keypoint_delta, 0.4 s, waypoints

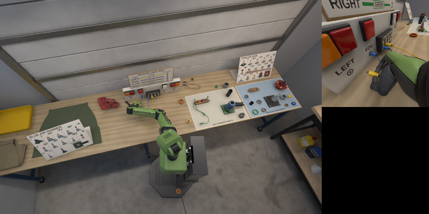R -265 1567 854, -35 81 48, 86 7 50, 3, tips 18 34 106, 18 58 108, 6 45 62, -10 44 56. Base. Camera 1600, 0 89 46, 100 0 0

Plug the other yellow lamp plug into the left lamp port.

R463495504519508502514511488t500509496i502489493m500500501r500500499 B500500500
